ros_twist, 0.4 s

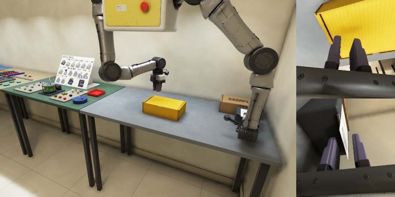R 211 -540 77, 100 -6 0, 0 0 100, 26. L 249 7 146, 0 0 -100, -45 -89 0, 20. Base. Camera -758 -396 503, 84 39 -37, 43 -90 2

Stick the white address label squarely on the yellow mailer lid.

right_twist: {linear: {x: 0.024, y: -0.002, z: -0.003}, angular: {x: 0.00, y: -0.01, z: 0.00}}
right_gripper: {position: 0.000}
left_twist: {linear: {x: 0.000, y: 0.000, z: 0.000}, angular: {x: 0.00, y: 0.00, z: 0.00}}
left_gripper: {position: 0.020}
cmd_vel: {linear: {x: 0.000, y: 0.000}, angular: {z: 0.000}}
